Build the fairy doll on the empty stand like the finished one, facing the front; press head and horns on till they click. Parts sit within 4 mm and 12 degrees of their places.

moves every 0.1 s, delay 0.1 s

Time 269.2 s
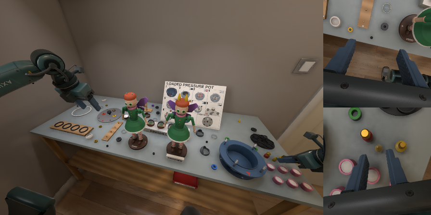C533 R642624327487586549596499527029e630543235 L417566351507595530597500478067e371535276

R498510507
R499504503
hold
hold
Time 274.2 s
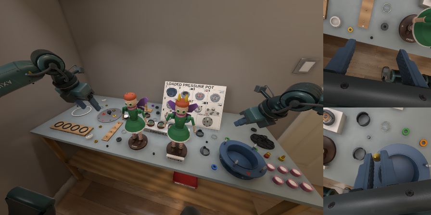C533 R578576341488587548597500525012e622518249 L417566351507595530597500478067e371535276

R486482502
R494492501
hold
hold
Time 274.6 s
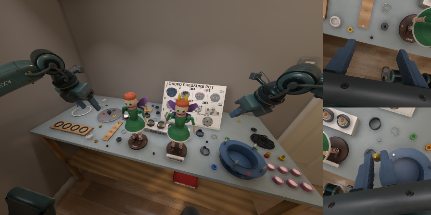C533 R572567342486587548596500528012e619514252 L417565351507595530597500478067e371535276

hold
B501498504
B503494514
B506488529
B509482544
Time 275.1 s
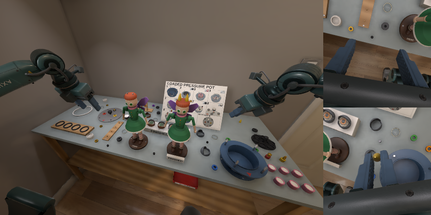C533 R572567342486587548596500528012e619514252 L417565351507595530597500478067e371535277

B512476557
B514472566
B515470572
B516469574
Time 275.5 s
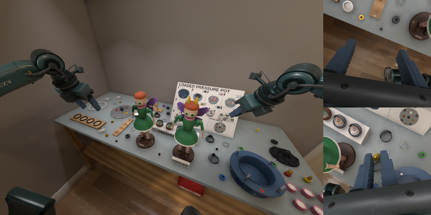C533 R572567342486587548596500528012e619514252 L417565351507595530597500478067e371535276

B516470573
B515472568
B512475560
B510480548
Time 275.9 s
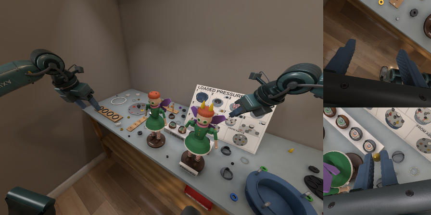C533 R572567342486587548596500528012e619514252 L417565351507595530597500478067e371535276

B507486534
B504492519
hold
hold
